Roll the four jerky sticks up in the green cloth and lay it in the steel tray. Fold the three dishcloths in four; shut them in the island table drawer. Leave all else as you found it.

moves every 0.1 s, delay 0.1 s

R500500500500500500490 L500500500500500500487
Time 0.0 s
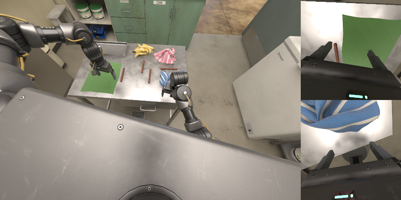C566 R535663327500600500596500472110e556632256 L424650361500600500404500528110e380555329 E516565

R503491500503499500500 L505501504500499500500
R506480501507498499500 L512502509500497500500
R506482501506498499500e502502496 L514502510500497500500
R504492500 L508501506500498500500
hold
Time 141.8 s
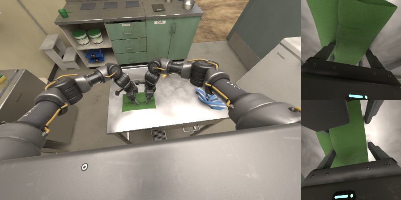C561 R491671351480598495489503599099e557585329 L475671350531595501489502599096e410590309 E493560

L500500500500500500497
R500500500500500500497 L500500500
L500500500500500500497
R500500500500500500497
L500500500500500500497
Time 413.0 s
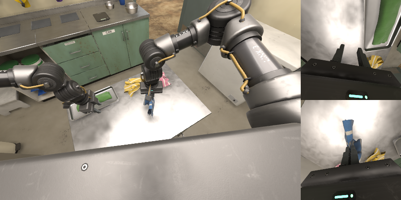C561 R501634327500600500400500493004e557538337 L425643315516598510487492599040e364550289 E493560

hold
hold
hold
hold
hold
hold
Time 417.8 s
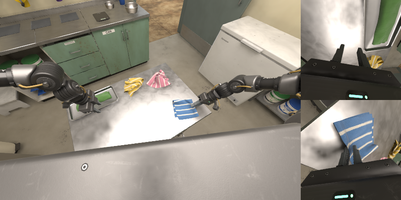C561 R575668331442581493419442490019e640565299 L424642315516598510487492599040e363549289 E493560

R505498501
R506497501
R509496501499500500504
R511494501
R511492502
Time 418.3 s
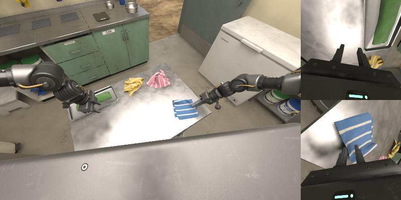C561 R578666331442581493420441491024e642563297 L424642315516598510487492599040e363549289 E493560

R509490501
R504485503500501498507
R500477505499503495500
R494472509498505493505
R489471512497505493500e495480510
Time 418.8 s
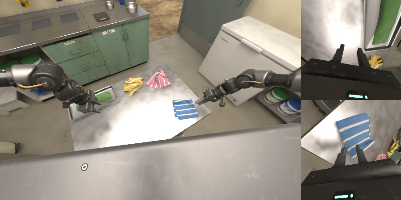C561 R580657333445583494417445494036e644557295 L424642315516598510487492599040e363549289 E493560

R486475513497506493500
R483482513497509494500
R481488512497511496500
R479491512497512497500
R476492512497512496503
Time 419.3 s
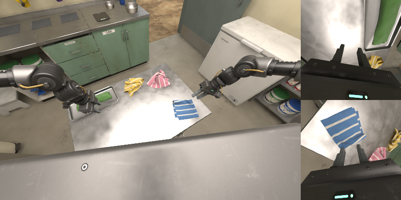C561 R572646339453588497412453509036e641553301 L425643315516598510486492599040e364549289 E493560

R472492512497512496500
R468492512497512496500
R464493513497512496500
R462495512497512496500e467495532
R460496512497512496500e462496534
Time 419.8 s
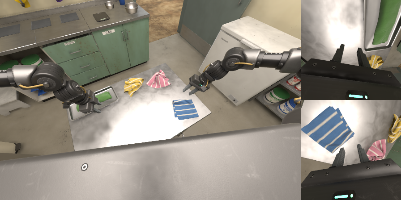C561 R555642345459591502413461530039e629552313 L424643315516598510487492599040e363549289 E493560

R457497512497512496500e457496534 L501500500e497497495
R454497513497512497500e452497534 Le496496495
R451498512497512497500
R449500511497512496500
R459500509498509497500
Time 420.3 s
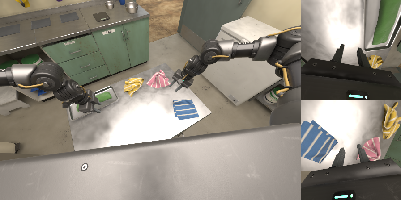C561 R532640351466594504419468550039e607551328 L425642315516598511487492599040e364548289 E493560

R478501505
R495501502
R502501500500500500500
R503501500
hold
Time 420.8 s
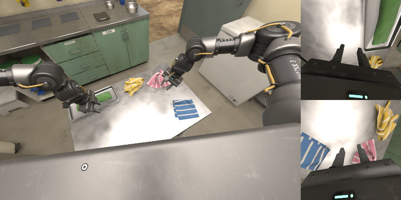C561 R524640353469595505422471555039e601551331 L425642315516598510487492599040e364548289 E493560

R501502502500501500500
R504507511500505498500
R509513520499510495500
R513516526499513494500
R513517527499513494500
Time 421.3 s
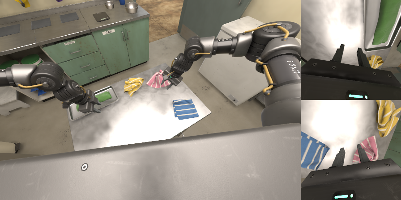C561 R526643358473596507426475563039e598553332 L424642315516598511486492599040e364548289 E493560

R514517526499513494500
R514517525499513494500
R514517525500513494500
R513517525500513494500
R512516525499513494500
